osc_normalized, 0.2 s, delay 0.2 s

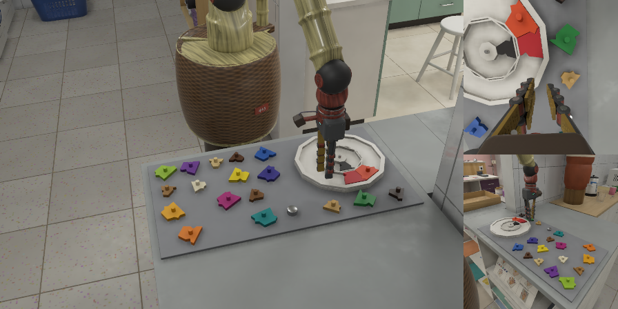R 651 -129 89, 0 1 -100, 88 -48 0, 22. Base. Camera 1355 -893 922, -67 44 -60, 58 81 -6

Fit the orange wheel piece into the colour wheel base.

[-0.081, -0.333, -0.003, 0.002, -0.001, 0.014, 0.66, 0.000, 0.000, 0.000]
